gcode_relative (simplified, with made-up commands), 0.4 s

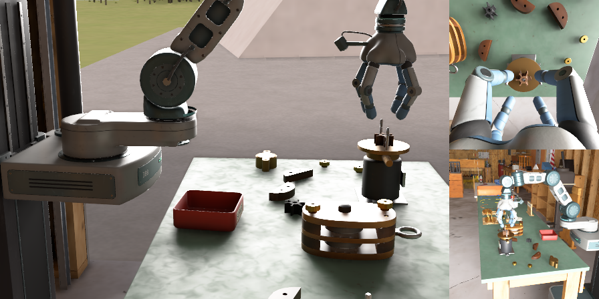R 667 92 197, -1 0 -100, 65 76 0, 63, tips 0 -41 157, 41 0 157, 0 41 157, -41 0 157. Base. Camera 549 -1211 449, -16 95 -26, 99 17 0

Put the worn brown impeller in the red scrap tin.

G91 G1 X2.4 Y-1.1 Z-3.4 A0.0 B0.0 C0.0 S62.4
